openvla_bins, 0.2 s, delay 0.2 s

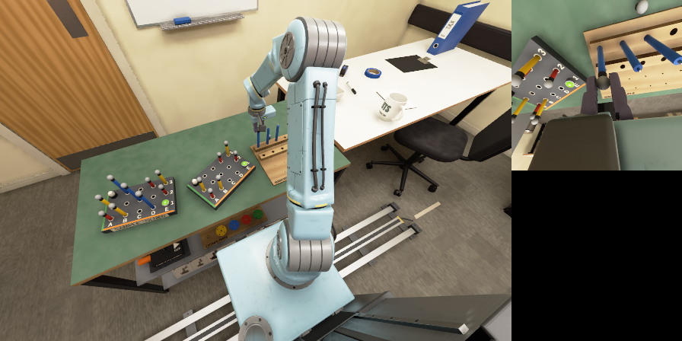R 5 -181 809, 1 57 82, 90 -36 24, 17. Camera 698, 0 -58 -81

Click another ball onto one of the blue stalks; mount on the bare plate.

123 117 106 128 128 128 0
